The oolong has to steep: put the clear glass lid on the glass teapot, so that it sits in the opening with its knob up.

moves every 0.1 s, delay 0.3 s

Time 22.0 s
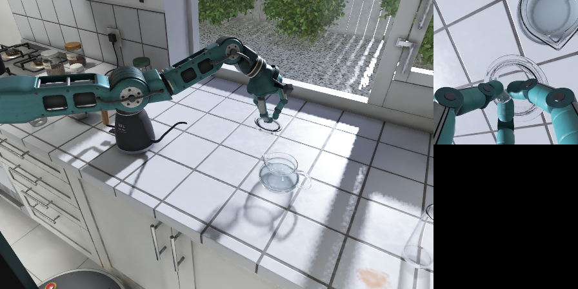C537 R542620440527596503404527492007t500488652i509505651m489506652e449585417

R506510466499506500500i487497493m516497492
R504510477499504500500i487497493m516497492
R502507485499503500500i487497493m517497492
R501505493i487497494m517497492
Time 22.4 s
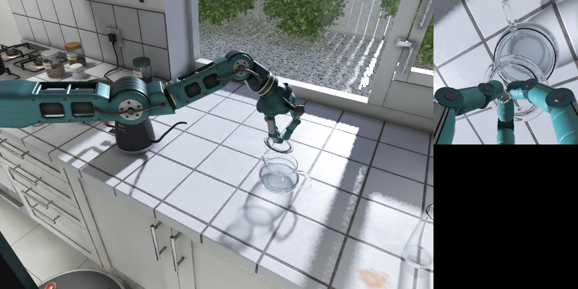C537 R546624420526597500403526502007t500488652i509505651m489506652e451587407

R500501497i487497493m516497492
Ri487497494m517497492
Ri486497494m517497492
R500500501500500499500i486497494m517497492
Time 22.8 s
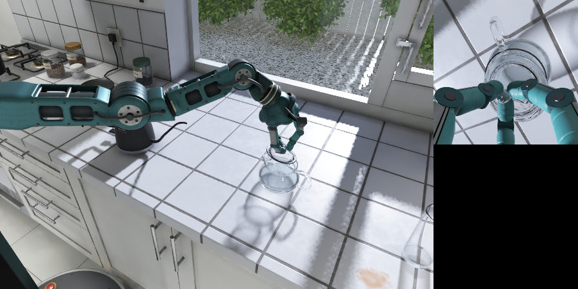C537 R547627415525597498403526506007t500488652i509505651m489506652e452589404

R499501501501500494500i486497493m517497492
R497503501502500488500i486497493m517497492
R495507501502500485500i486497493m517497492
R495508501501500484500i487498493m517497492
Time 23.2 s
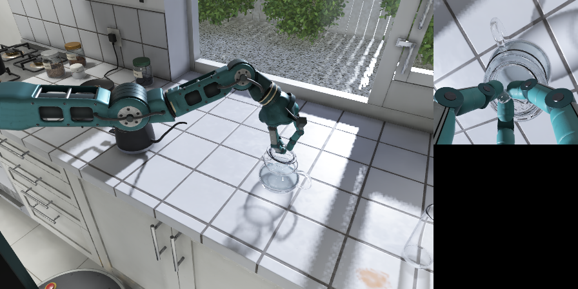C537 R547627415527596498404527506007t500488652i509505652m489506652e452589404

R497511501501500489500i487498493m517497491
R499514501i487498493m517497491
R500514500i486498493m517497491
R500513500i486498493m516497492
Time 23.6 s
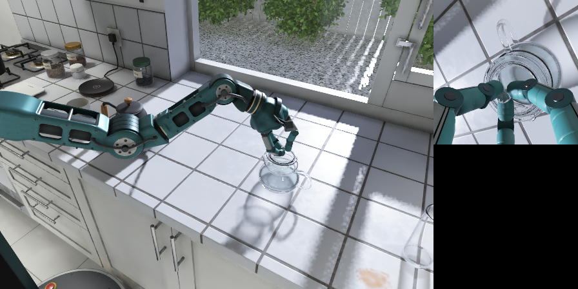C537 R546629415546589500411546506007t500488652i509505651m489506652e445610404

R500510500i486498493m516497492
R500508500i487498493m516497492
R499506500i486498493m516497492
R500505500i487498493m516497492
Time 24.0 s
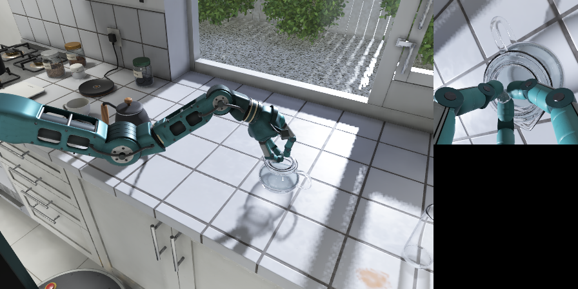C537 R546635415548588501412547507007t500488652i509505651m489506652e443615403

Ri486498493m516497492
Ri487499494m516498492
Ri487498494m516498492
Ri487498494m516498492
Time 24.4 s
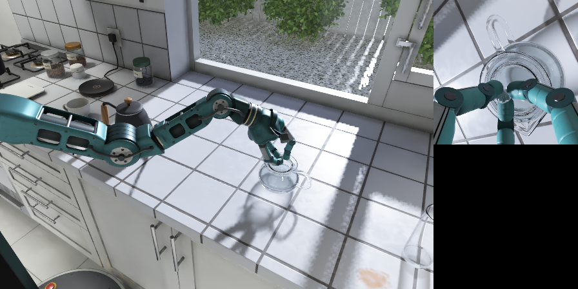C537 R546637415548588501412548507007t500488652i509505651m489506652e442616403

Rt500509496i490498496m512497495
Rt500503498i496499498m505499498
R500503500t500499500i501500500m499500500
Rt500499500
Rt500499500i502501500m499501500
Rt500498500i503501500m498501500
Rt500494500i506503501m495503500
R500501500t500488500i513508502m489506500
R499499500t500485500i521512502m482510500
R498493500t500483500i529517502m481511500
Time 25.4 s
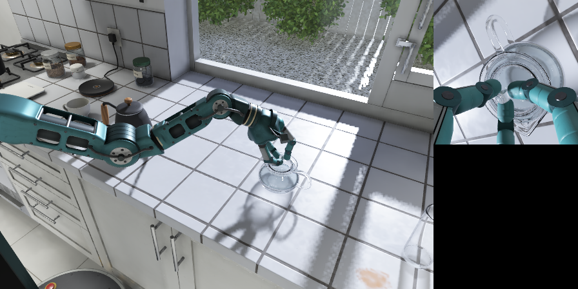C537 R546637415548588501412548507011t500485653i510506650m487507652e442616403

R496488500t500487499i530517500m487507500
R495477500t500492500i516509500
R493469500t500496500i500500501m499501501
R491463500i492496501
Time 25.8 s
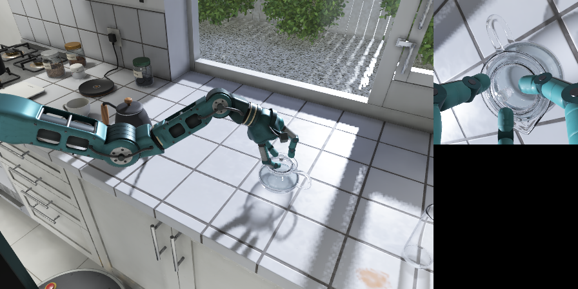C537 R545636415547588501412547507046t500470653i526515652m472516652e442616403

R490463500
R492467500
R494474500i498499500
R496485500
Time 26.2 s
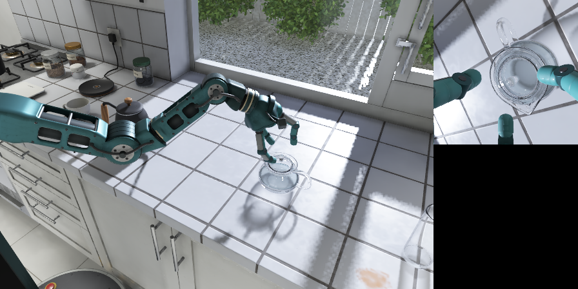C537 R543625415548588501412547507065t500461653i538522652m466520653e443614404

hold
hold
hold
hold
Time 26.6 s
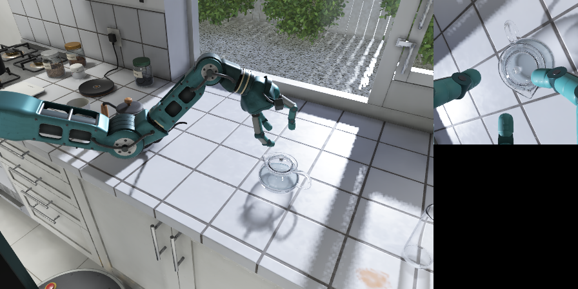C537 R540614415548588501412548507062t500461653i534520652m467519653e445610405

R500499500
hold
hold
hold
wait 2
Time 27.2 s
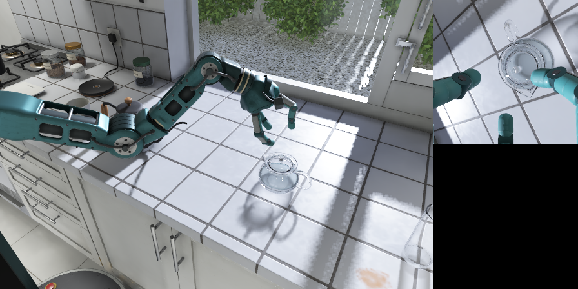C537 R540614415547588501412547507061t500461653i534520652m467519653e445610405

hold
hold
hold
hold
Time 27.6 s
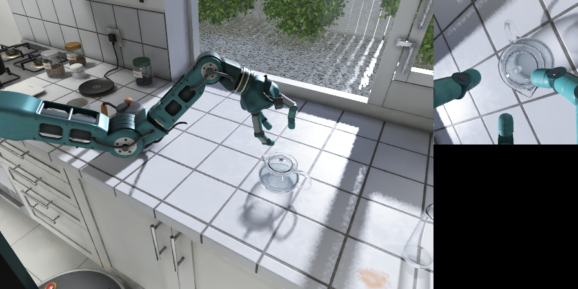C537 R540614415547588501412547507061t500461653i534520652m467519653e445610405

hold
hold
hold
hold
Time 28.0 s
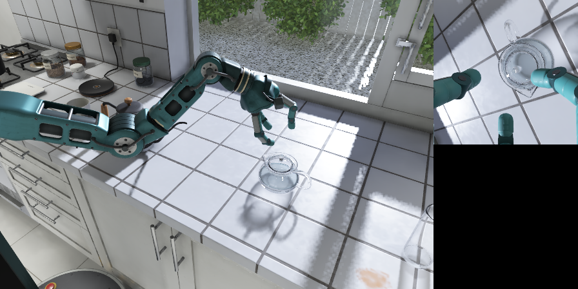C537 R540614415547588501412547507061t500461653i534520652m467519653e445610405

done
